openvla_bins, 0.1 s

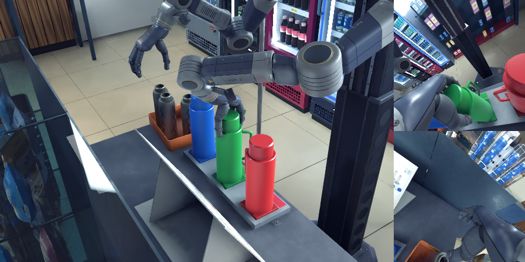R -140 -195 1286, 5 83 55, -90 28 -33, 79, tips 15 0 124, 21 93 125, 4 93 125, -12 94 121, -27 92 108. L 91 -12 1159, 6 83 55, -72 42 -56, 67, tips 17 -7 125, 22 -89 125, 4 -88 125, -13 -81 122, -28 -84 109. Base. Camera 844, -6 -83 -55

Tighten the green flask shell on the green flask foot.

128 128 128 128 128 128 207 128 128 128 128 128 128 128 128 128 128 128 128 128 128 128 128 128 128 128 128 128 139 128 128 128 128 128 128 128 128 128 128 128 128 128 128 128 128 128 128
